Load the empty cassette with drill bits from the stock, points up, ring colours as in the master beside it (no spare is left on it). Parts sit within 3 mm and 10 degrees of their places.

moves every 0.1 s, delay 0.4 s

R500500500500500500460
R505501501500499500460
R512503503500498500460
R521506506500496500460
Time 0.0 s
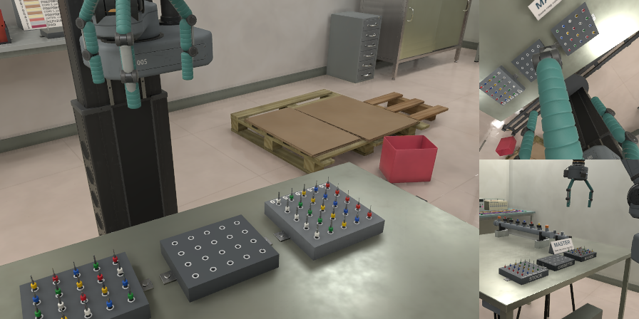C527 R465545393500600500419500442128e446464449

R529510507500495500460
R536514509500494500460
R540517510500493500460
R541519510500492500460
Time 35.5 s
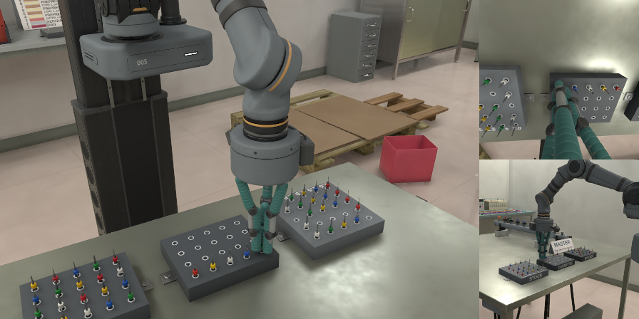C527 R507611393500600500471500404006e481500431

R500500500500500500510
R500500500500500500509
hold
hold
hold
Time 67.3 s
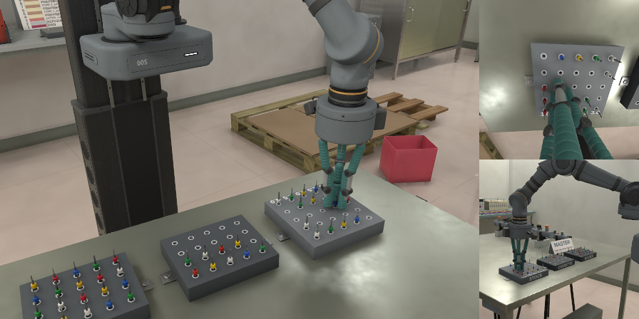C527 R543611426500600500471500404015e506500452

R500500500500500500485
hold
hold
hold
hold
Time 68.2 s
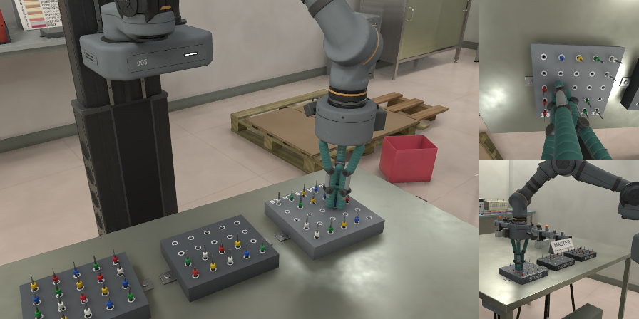C527 R543612426500600500471500404007e506500452

R500493500
R500487500
R500479500
R498474500
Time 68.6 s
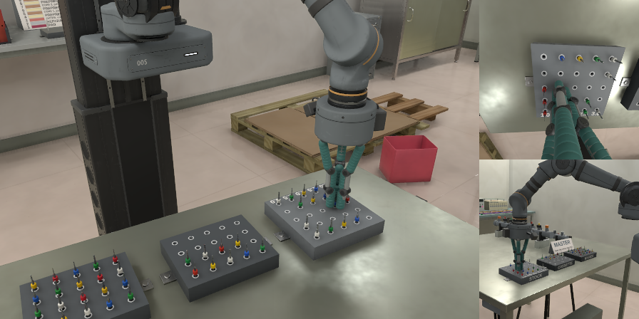C527 R543612426500600500471500404006e506500452

R491475495
R482481488
R472488481
R464494476
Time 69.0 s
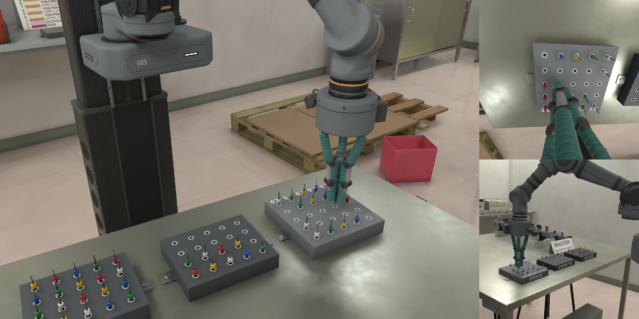C527 R544606426500600500471500404006e505496453

R460498475
R459499474
R460500474500500501500
R461501474
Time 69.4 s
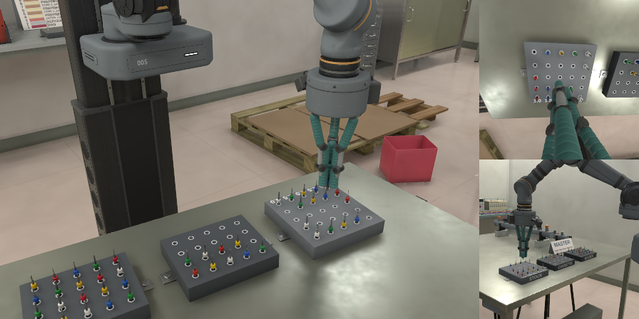C527 R536598421500600500471500404006e498489451

R463504476
R468508479
R477513485
R485515490
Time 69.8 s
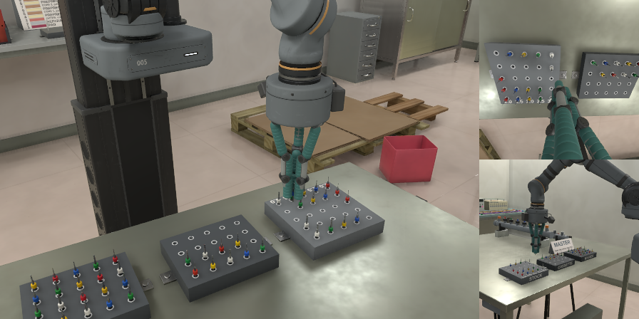C527 R519597410500600500471500404006e486487444

R493510495
hold
hold
hold
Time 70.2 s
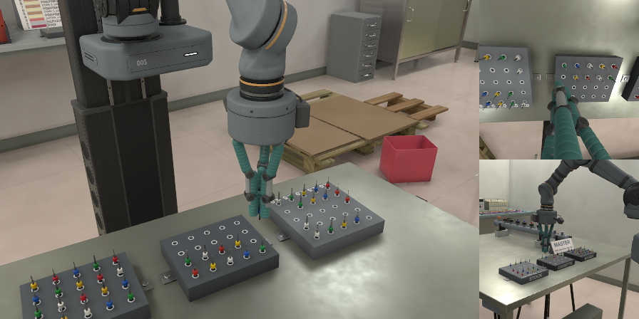C527 R505600401500600501471501404006e478488437

R501510501
R501520501
R500521500
R500514499
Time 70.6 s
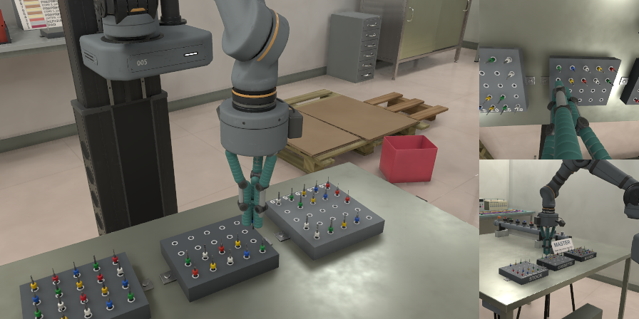C527 R503603400500600500471500404006e478490436

R500508499
R500505500
R500502500
hold
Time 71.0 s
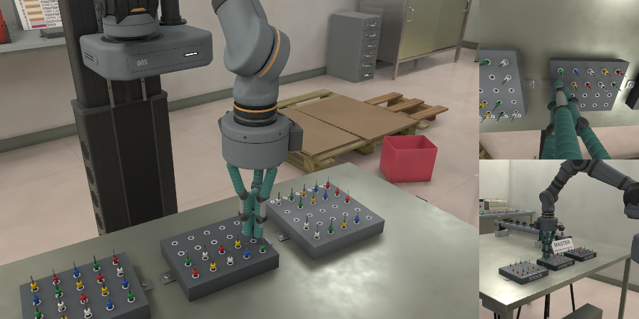C527 R503609400499600501471500404006e479494434

hold
R500500500500500500510
R500500500500500500509
hold
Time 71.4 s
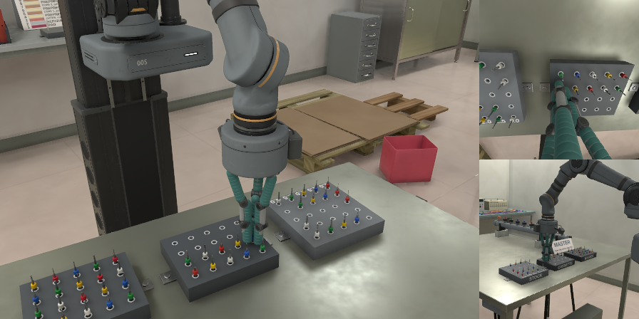C527 R503612400500600500471500404006e480495433

hold
R500499500
R500493500
R500486500
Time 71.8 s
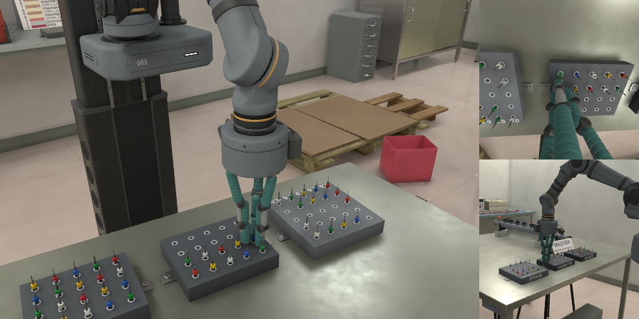C527 R503612400500600500471500404015e479495433

R500480500
R501477502
R509479508
R518484516
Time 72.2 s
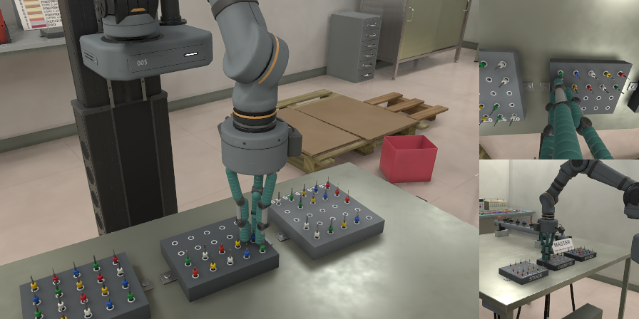C527 R503610400500600500471500404015e479494434

R528490525
R535495530
R537498533
R537499534
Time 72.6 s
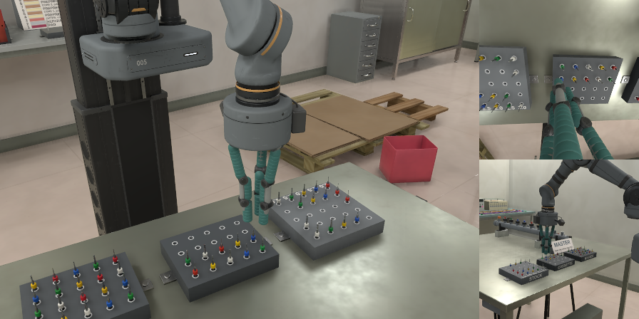C527 R506600402500600500471500404015e478488437

R537499533
R537500532e521504519
R533502529
R527505525
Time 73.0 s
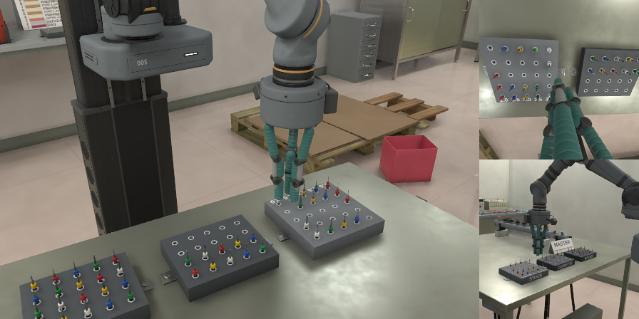C527 R520598415500600500471500404015e487486445

R519509517
R512513510
R505518504
R501521501
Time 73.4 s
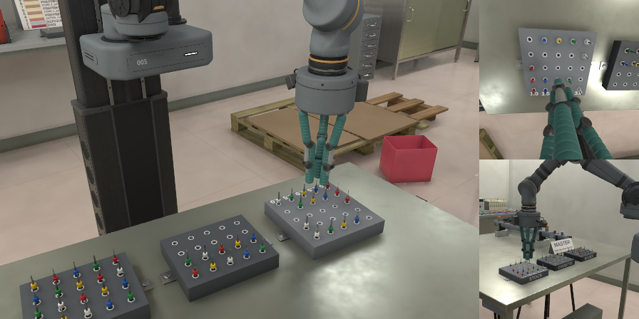C527 R535599429499600500471500404015e497487453

R499520499
R499516499
R500510499
R500505500
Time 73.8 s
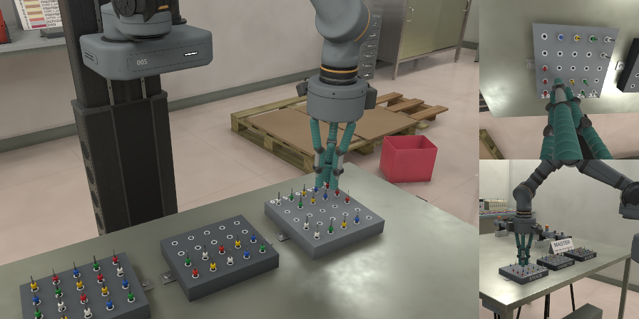C527 R540605433499600500471500404015e503491456

hold
hold
hold
R500500500500500500485
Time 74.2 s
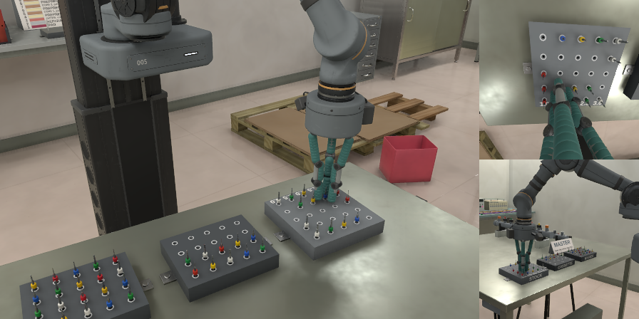C527 R540611432500600500471500404015e505496454

hold
hold
hold
hold
hold
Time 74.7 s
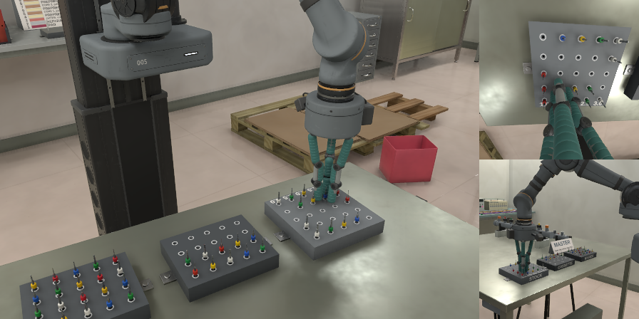C527 R540612433500600500471500404013e505496454

hold
hold
R500499500
R500494500
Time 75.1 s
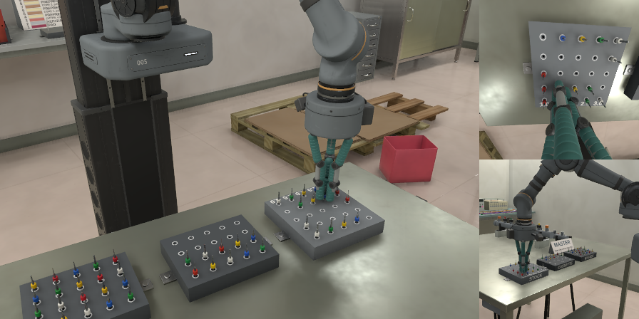C527 R540612433500600500471500404006e505496454

R500487500
R500479500
R498474499
R490475494
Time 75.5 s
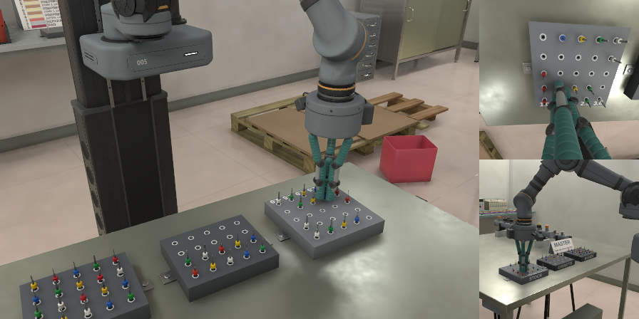C527 R540611433500600500471500404006e505496454

R480480488
R468488480
R459494475
R454498473
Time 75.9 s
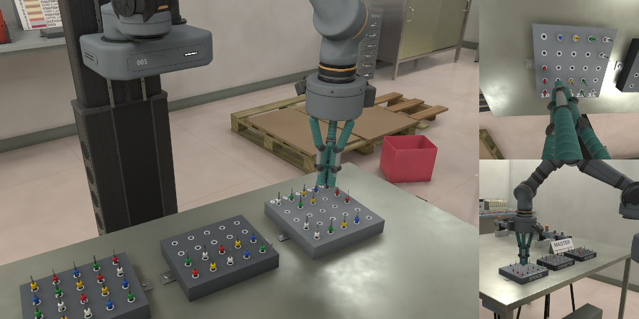C527 R539602432500600500471500404006e502490456

R453499472
R454500472
R453500472
R453500471
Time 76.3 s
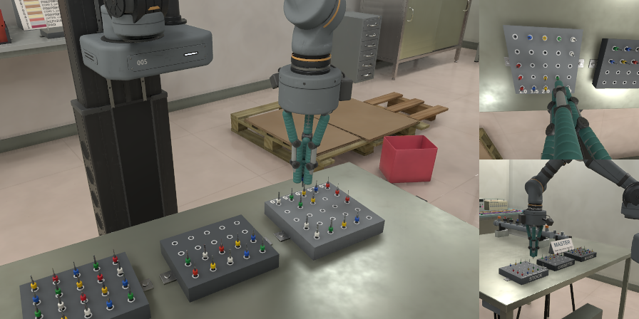C527 R524597423500600500471500404006e492484452

R453500471
R454500472
R454501473
R458504474
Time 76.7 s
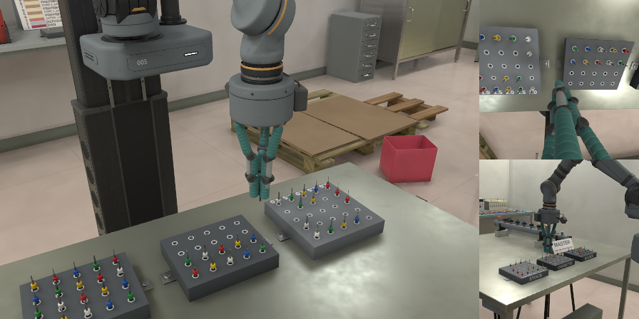C527 R504597411500600500471500404006e478482444

R464508477
R473513484
R483515490
R492511495
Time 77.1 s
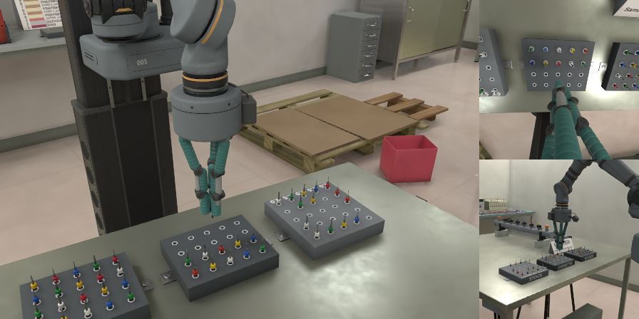C527 R484597399500600500471500404006e465482436

hold
R500500500
hold
R500501500
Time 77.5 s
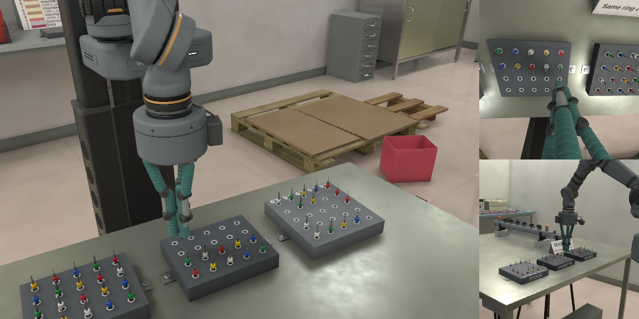C527 R474602393500600501471501404006e457486430

R500510500
R500518500
R500519500
R500514500
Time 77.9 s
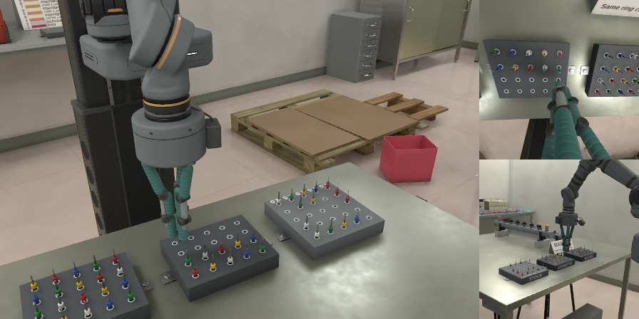C527 R473603392500600500471500404006e457486430

R500509500
R500504500
R500502500
hold
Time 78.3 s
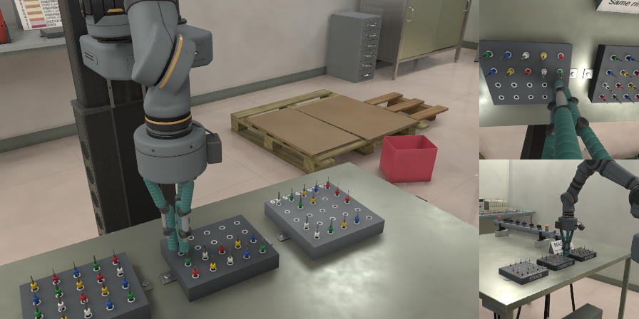C527 R473610392499600500471500404006e458490427

hold
R500500500500500500510
R500500500500500500509
hold
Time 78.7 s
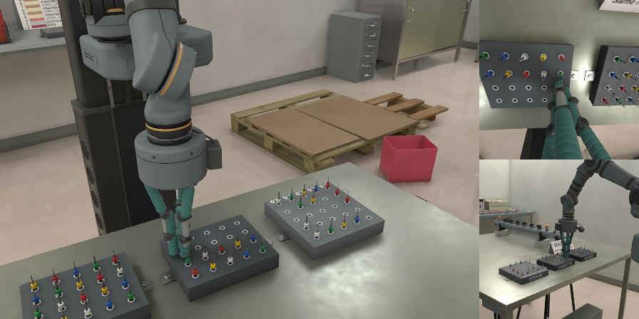C527 R473612392500600500471500404006e459492426

hold
R500499500
R500493500
R500486500
R500480500
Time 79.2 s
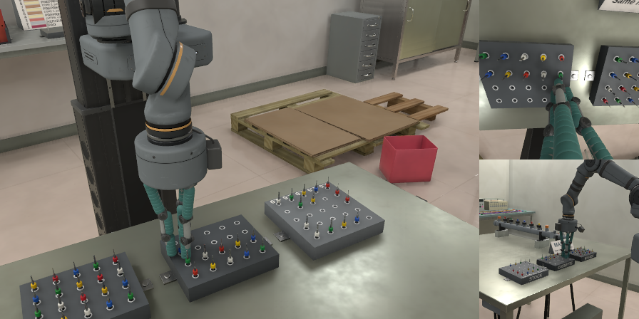C527 R473612392500600500471500404015e459492427

R502477502
R511479507
R522484514
R534490520
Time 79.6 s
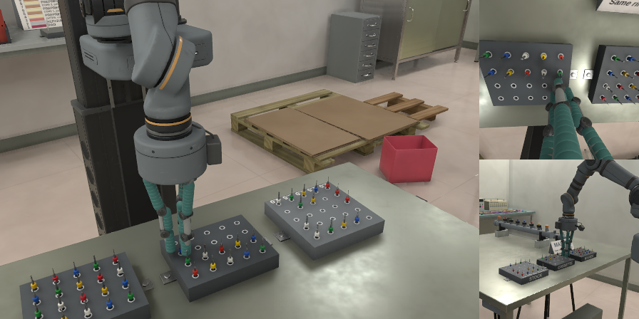C527 R473609392500600500471500404015e458490428

R541495525
R544498527
R544499528
R545499528
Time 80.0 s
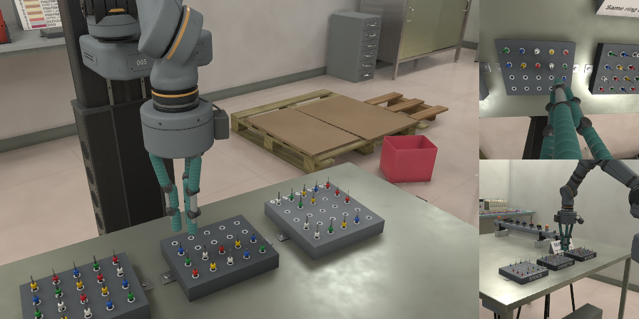C527 R478600395500600500471500404015e460484432

R545499528
R545500527
R544501527
R539503524
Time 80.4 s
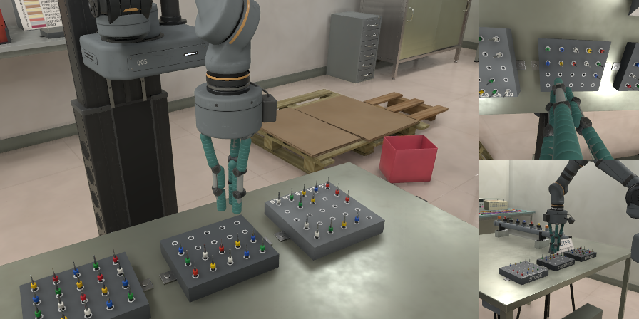C527 R496598406499600500471500404015e472482440

R532505520
R522509514
R513513508
R506518503
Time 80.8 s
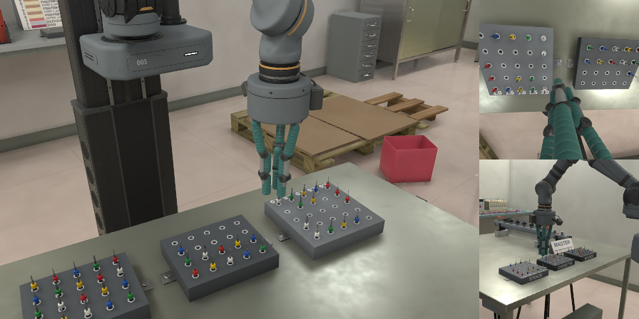C527 R516598418499600500471500404015e486483447

R502520500
R500519500
R500516500e500512496
R499510500
